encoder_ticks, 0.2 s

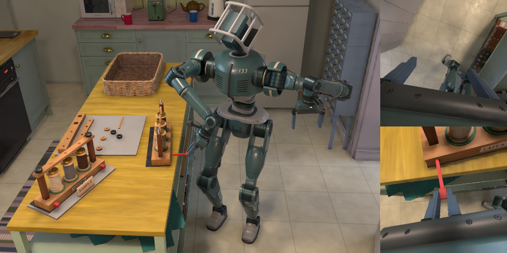R joints 103 -2 -122 81 -94 87 142, 502 -54 52, 28 -49 -82, -87 -49 0, 15. L joints 114 97 -87 120 -79 115 -126, 288 441 219, 0 1 -100, 48 -87 -1, 110. Torso joints 410. Base. Camera 1911 735 1179, -75 -41 -52, -47 88 -3
3216,2027,659,2971,981,3039,3659,15,3348,3147,1056,3412,1149,3352,620,110,410,0,0,2048

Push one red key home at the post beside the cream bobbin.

3199,2026,647,2966,967,3026,3665,8,3348,3148,1056,3413,1149,3353,620,110,410,0,0,2048
